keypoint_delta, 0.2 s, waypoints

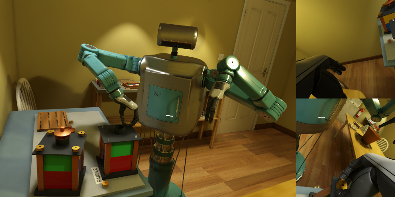R -50 404 905, -1 100 0, 100 1 -9, 17, tips 14 31 125, 24 63 125, 6 63 125. L 288 284 801, 0 100 0, 42 0 91, 96, tips 15 12 123, 21 -106 124, 4 -106 125. Base. Camera 1384, 3 29 96, 99 -11 0

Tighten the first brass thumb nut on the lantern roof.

R500500500520500508485499492t502510497i499495499m500496499 L500500500 B500500500
